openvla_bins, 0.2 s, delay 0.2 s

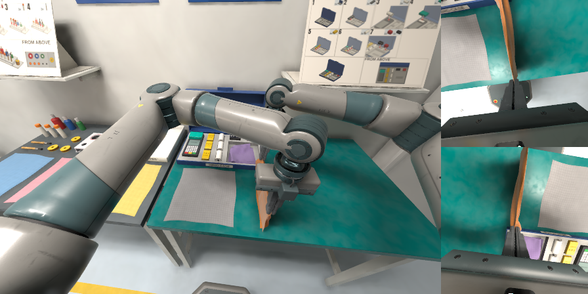R 172 38 607, 0 76 65, -99 -7 8, 2. L 148 181 438, 0 76 65, 99 7 -8, 2. Base. Head 6 40. Camera 545, 0 -76 -65

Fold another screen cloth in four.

138 136 133 128 128 128 0 138 135 133 128 128 128 0 128 128 128 128 128
